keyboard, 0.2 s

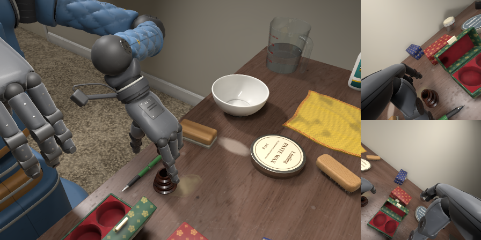R -189 252 285, 0 100 0, 79 0 -61, 96, tips 17 -13 122, 29 106 124, 6 107 125, -18 107 121. L -54 463 425, 0 100 0, -79 0 61, 67, tips 17 10 122, 29 -102 125, 6 -44 80, -13 -40 73. Camera 539, -1 64 76, 100 2 0

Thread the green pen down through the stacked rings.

L> z3 ring 0 -1 -3
